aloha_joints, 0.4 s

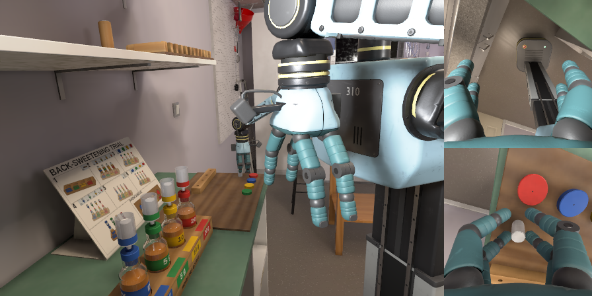R joints 89 119 -120 69 -78 62 49, 102 -722 46, 0 0 -100, 20 98 0, 17, tips 18 -17 131, 19 17 131, -19 18 131, -19 -17 131. L joints 115 64 -88 131 -65 101 -20, 331 199 331, 0 0 -100, 0 -100 0, 112, tips 19 66 131, 19 -66 131, -19 -66 131, -19 66 131. Torso joints 831. Base. Camera 517 514 485, -24 -94 -25, -96 26 -6
[2.011, 1.114, -1.538, 2.283, -1.138, 1.761, -0.356, 1.00, 0.019, 0.066, 0.131, 0.019, -0.066, 0.131, -0.019, -0.066, 0.131, -0.019, 0.066, 0.131, 1.560, 2.070, -2.097, 1.201, -1.355, 1.077, 0.847, 0.16, 0.018, -0.017, 0.131, 0.019, 0.017, 0.131, -0.019, 0.018, 0.131, -0.019, -0.017, 0.131, 0.831, 0.000, 0.000, 0.000]

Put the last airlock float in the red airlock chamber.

[2.007, 1.118, -1.540, 2.287, -1.143, 1.758, -0.358, 1.00, 0.019, 0.066, 0.131, 0.019, -0.066, 0.131, -0.019, -0.066, 0.131, -0.019, 0.066, 0.131, 1.474, 2.159, -1.926, 1.437, -1.451, 1.147, 1.014, 0.16, 0.018, -0.016, 0.131, 0.019, 0.017, 0.132, -0.019, 0.015, 0.131, -0.019, -0.015, 0.131, 0.832, 0.000, 0.000, 0.000]
